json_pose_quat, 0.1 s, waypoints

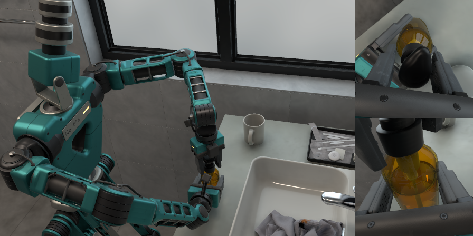R 474 105 52, -7 96 -26, 100 8 0, 64. L 477 94 124, 0 -1 -100, 71 70 0, 52. Camera 803 -792 1063, -33 72 -61, 93 34 -11
{"right": {"position": [0.474, 0.105, 0.052], "rotation": [0.447, -0.540, -0.581, -0.414], "gripper": 0.064}, "left": {"position": [0.477, 0.094, 0.124], "rotation": [0.001, 0.385, 0.923, -0.003], "gripper": 0.052}}

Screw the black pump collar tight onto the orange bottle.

{"right": {"gripper": 0.053}, "left": {"position": [0.476, 0.093, 0.124], "rotation": [0.002, 0.383, 0.924, -0.001], "gripper": 0.058}}
